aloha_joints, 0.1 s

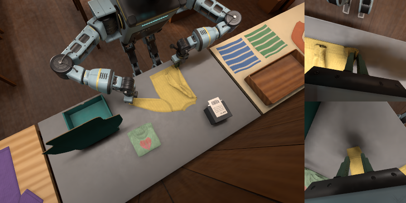R joints 123 65 -107 120 85 -77 3, 432 -309 46, 0 1 -100, -80 60 1, 34. L joints 114 33 -105 130 74 -79 100, 342 103 14, 0 -1 -100, -1 100 -1, 11. Torso joints 371. Base. Camera 783 -379 956, -28 18 -94, 49 87 2
[1.986, 0.571, -1.824, 2.275, 1.299, -1.381, 1.752, 0.10, 2.153, 1.131, -1.867, 2.093, 1.484, -1.343, 0.045, 0.31, 0.371, 0.000, 0.000, 0.000]

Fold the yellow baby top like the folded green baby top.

[1.982, 0.569, -1.830, 2.272, 1.295, -1.383, 1.752, 0.08, 2.154, 1.130, -1.867, 2.093, 1.484, -1.344, 0.046, 0.31, 0.371, 0.000, 0.000, 0.000]
